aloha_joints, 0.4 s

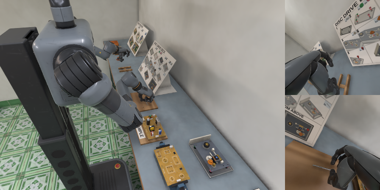R joints 31 -1 -81 82 -7 -93 106, 403 159 35, 1 5 -100, 96 -28 0, 3, tips 17 32 108, 25 60 109, 6 44 75, -13 40 67. L joints -55 68 12 112 -12 -36 97, 359 619 151, 20 28 -94, -74 -59 -33, 20, tips 17 -21 108, 26 -71 109, 6 -44 74, -13 -40 66. Torso joints 770. Base. Camera 132 -642 714, 23 77 -60, 96 -29 0
[-0.965, 1.187, 0.210, 1.947, -0.210, -0.633, 1.689, 0.21, 0.017, -0.021, 0.108, 0.026, -0.071, 0.109, 0.006, -0.044, 0.074, -0.013, -0.040, 0.066, 0.532, -0.023, -1.421, 1.423, -0.128, -1.615, 1.842, 0.03, 0.017, 0.032, 0.108, 0.025, 0.060, 0.109, 0.006, 0.044, 0.075, -0.013, 0.040, 0.067, 0.770, 0.000, 0.000, 0.000]

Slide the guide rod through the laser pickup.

[-0.970, 1.187, 0.215, 1.951, -0.209, -0.635, 1.688, 0.21, 0.017, -0.022, 0.108, 0.026, -0.072, 0.109, 0.006, -0.044, 0.075, -0.013, -0.041, 0.066, 0.624, -0.039, -1.514, 1.326, -0.023, -1.547, 1.943, 0.03, 0.017, 0.032, 0.108, 0.025, 0.060, 0.109, 0.006, 0.043, 0.075, -0.013, 0.040, 0.066, 0.769, 0.000, 0.000, 0.001]
